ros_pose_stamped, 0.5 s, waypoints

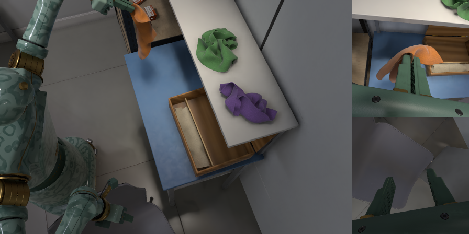R 485 -323 139, 35 -12 -93, 89 -27 37, 50. L 562 296 427, 77 2 -64, 3 -100 0, 3. Base. Camera 655 -409 1144, 3 39 -92, 100 -8 0
right_pose: {position: {x: 0.4849, y: -0.3226, z: 0.1395}, orientation: {x: 0.789, y: 0.585, z: 0.107, w: 0.156}}
right_gripper: {position: 0.0504}
left_pose: {position: {x: 0.5619, y: 0.2958, z: 0.4274}, orientation: {x: -0.906, y: -0.012, z: -0.423, w: 0.005}}
left_gripper: {position: 0.0025}
base: {forward: 0.0000, left: 0.0000, turn_left: 0.000}

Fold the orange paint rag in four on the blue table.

right_pose: {position: {x: 0.4849, y: -0.3228, z: 0.1395}, orientation: {x: 0.789, y: 0.585, z: 0.107, w: 0.156}}
left_pose: {position: {x: 0.5618, y: 0.2958, z: 0.4275}, orientation: {x: -0.906, y: -0.012, z: -0.423, w: 0.005}}
left_gripper: {position: 0.0005}
base: {forward: -0.0001, left: 0.0000, turn_left: 0.000}
